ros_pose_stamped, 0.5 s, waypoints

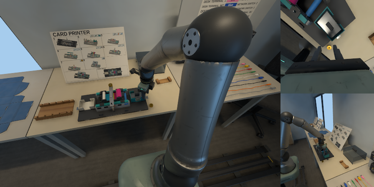R 450 13 108, 1 0 -100, 78 -62 0, 40. Base. Head -11 50. Camera 7 135 671, 62 -13 -77, -20 -98 0
pose: {position: {x: 0.4501, y: 0.0129, z: 0.1079}, orientation: {x: -0.901, y: -0.434, z: -0.003, w: 0.000}}
gripper: {position: 0.0396}
base: {forward: 0.0000, left: 0.0000, turn_left: 0.000}
head: {pan: -0.200, tilt: 0.880}

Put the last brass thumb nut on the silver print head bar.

pose: {position: {x: 0.4270, y: -0.0233, z: 0.0564}, orientation: {x: -0.798, y: -0.603, z: 0.000, w: -0.001}}
base: {forward: 0.0000, left: 0.0003, turn_left: 0.000}
